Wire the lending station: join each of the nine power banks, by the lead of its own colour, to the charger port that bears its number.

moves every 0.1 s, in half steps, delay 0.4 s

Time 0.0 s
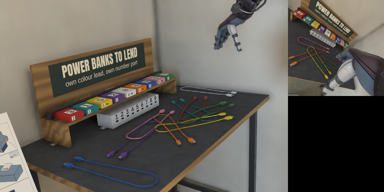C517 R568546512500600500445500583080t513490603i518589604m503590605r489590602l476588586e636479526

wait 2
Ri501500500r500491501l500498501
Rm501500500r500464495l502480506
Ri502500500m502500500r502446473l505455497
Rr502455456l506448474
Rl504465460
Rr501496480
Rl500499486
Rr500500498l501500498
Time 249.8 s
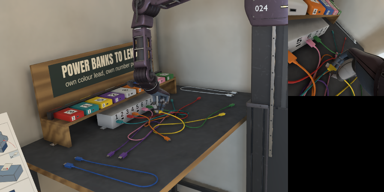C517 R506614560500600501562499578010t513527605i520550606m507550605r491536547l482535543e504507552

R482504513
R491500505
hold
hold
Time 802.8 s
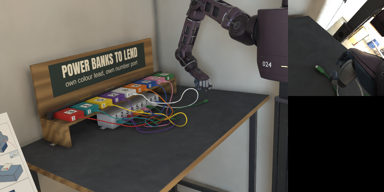C517 R562612603500600500571500430010t514523590i514556592m505537562r492534556l482533550e564509598

R509528507500502500500
R512542510
R510546513500502500500
R507542507
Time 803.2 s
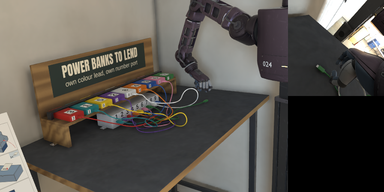C517 R563613604500600500571500430010t514523590i514556592m505537562r492534556l482533550e564510598

R504532501
R502522498
R499514496
hold
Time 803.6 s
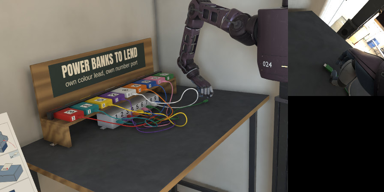C517 R565622606500600499570499428010t514523590i514556592m505537562r492534556l482533550e561518599

hold
R500500498
hold
hold
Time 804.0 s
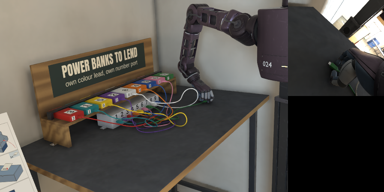C517 R565626606500600500570500428010t514523590i515556591m505537562r492534556l482533550e560521600

hold
Rt500504500i500495500
R497500496
hold
Rt500502500i500496500
Ri500496500
Rt500497500
Rt500499500i500499500
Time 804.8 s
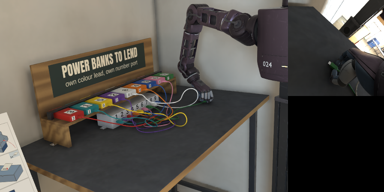C517 R565626606500600500570500429005t514527590i515552591m505537562r492534556l482533550e560521599

Rt501504498i501497498m500500499r500500498l500500498
Rt501509496i501493496m500500497l501500498
Rt501509496i501492496r500500497
R500498498t501508496i501492495m500500497l501501498
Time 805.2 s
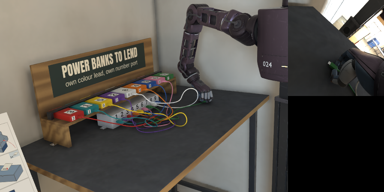C517 R565626606500600500570500429005t514525590i515549591m505537562r492534556l482533550e560521599

R502490500t501508496i502492495m500500497r500500498
R505480505t501510496i502489494r500500498l500500498
R513474518500496500500m500500497r500500498l500500498
R521472531500492500500r500500498
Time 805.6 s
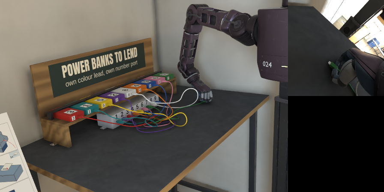C517 R565626606500600500570500429001t514528589i515548591m505537559r492534553l482533548e560521599

R524476537500492500500
R522480537500494500500m500500498r500500498l500501498
R519484533500494500500e513502506
R519486529502494500500
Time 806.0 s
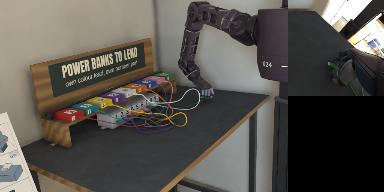C517 R567621610500600500572500431001t514529589i519547591m505537556r492534551l482533546e562518600

R519488529502494500500t503510496m500501499r500501499l500501499
R517488530500494500500
R516488528500494500500
R516490528502494500500
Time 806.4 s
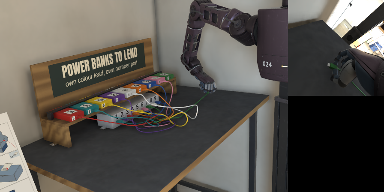C517 R572618618500600500575500434001t513529589i519547591m505537554r492534549l482534544e564517600

R516490526502494500500t504510496i498489493r500501499
R514492522
R508494511500498500500
hold
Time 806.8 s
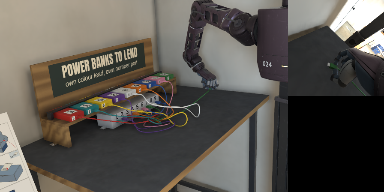C517 R575616625500600500578500437001t513529589i519547591m505538553r492535548l482535543e565517601

hold
R500498498
hold
hold
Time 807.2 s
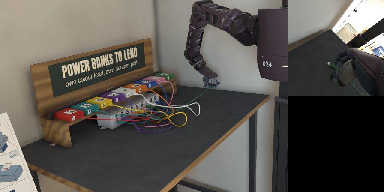C517 R577615628500600500579500439001t515529590i518547591m505538553r492535547l482535543e566518601

hold
hold
R508498499500502500500t503511495i500488492r499501499
R514498500500506500500t503512494i500487491
R516498502500508500500
